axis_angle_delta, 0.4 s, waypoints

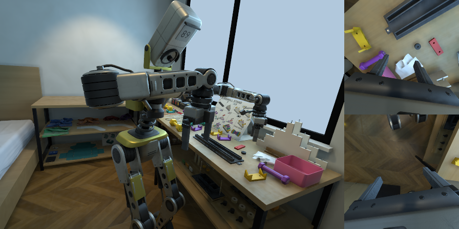R 384 -121 245, 0 0 -100, 0 100 0, 110. L 417 394 145, 0 0 -100, -45 89 0, 68. Base. Camera 680 -575 471, -65 71 -25, 72 69 8

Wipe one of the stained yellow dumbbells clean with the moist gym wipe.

right position: 0.0 0.0 0.0
left position: 4.3 7.4 -3.9; rotation: -0.02 -0.02 1.00 8.9; gripper: 5.9
base: 0.0 0.0 0.0
